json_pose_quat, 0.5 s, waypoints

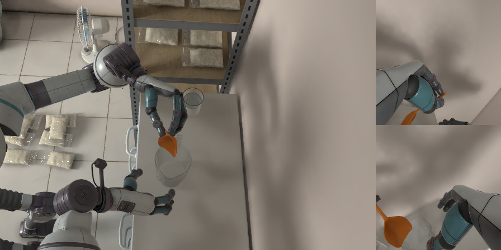R 618 -8 1107, 35 64 -68, 83 -55 -9, 89, tips 22 3 153, 29 113 154, 5 113 154. L 651 106 1238, 13 -95 -28, -97 -7 -21, 5, tips 22 -44 153, 30 -70 154, 6 -70 155. Camera 626 -361 2154, 8 46 -88, 100 -1 8
{"right": {"position": [0.618, -0.008, 1.107], "rotation": [0.226, -0.816, -0.416, -0.332], "gripper": 0.089, "thumb": [0.022, 0.003, 0.153], "index": [0.029, 0.113, 0.154], "middle": [0.005, 0.113, 0.154]}, "left": {"position": [0.651, 0.106, 1.238], "rotation": [0.341, 0.540, -0.591, 0.492], "gripper": 0.005, "thumb": [0.022, -0.044, 0.153], "index": [0.030, -0.070, 0.154], "middle": [0.006, -0.070, 0.155]}}

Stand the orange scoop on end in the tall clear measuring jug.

{"right": {"position": [0.616, -0.020, 1.104], "rotation": [0.216, -0.824, -0.418, -0.316], "gripper": 0.090}, "left": {"position": [0.632, 0.064, 1.215], "rotation": [0.265, 0.495, -0.677, 0.476], "gripper": 0.000, "thumb": [0.023, -0.053, 0.150], "index": [0.030, -0.064, 0.152], "middle": [0.006, -0.066, 0.153]}}
